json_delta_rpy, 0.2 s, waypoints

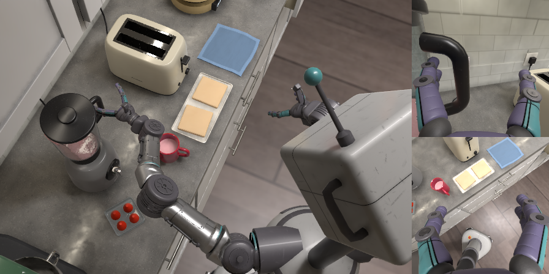R 368 18 417, 59 32 -74, 47 -88 0, 78, tips 0 -45 96, 8 44 97, -8 44 97. L 500 494 300, 71 70 6, 71 -71 -5, 83, tips 0 50 96, 8 -50 97, -8 -49 96. Camera -180 317 1519, 40 -7 -92, -11 -99 3

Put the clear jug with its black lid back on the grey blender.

{"right": {"position": {"x": 0.0, "y": -0.2, "z": 0.2}, "thumb": {"thumb_x": 0.0, "thumb_y": -0.2, "thumb_z": -0.1}, "index": {"index_x": 0.0, "index_y": 0.3, "index_z": -0.1}, "middle": {"middle_x": 0.0, "middle_y": 0.1, "middle_z": -0.1}}, "left": {"position": {"x": -12.6, "y": -25.7, "z": -2.4}, "thumb": {"thumb_x": 0.0, "thumb_y": -0.7, "thumb_z": 0.4}, "index": {"index_x": 0.0, "index_y": 0.5, "index_z": 0.7}, "middle": {"middle_x": 0.0, "middle_y": -0.1, "middle_z": -0.1}}}
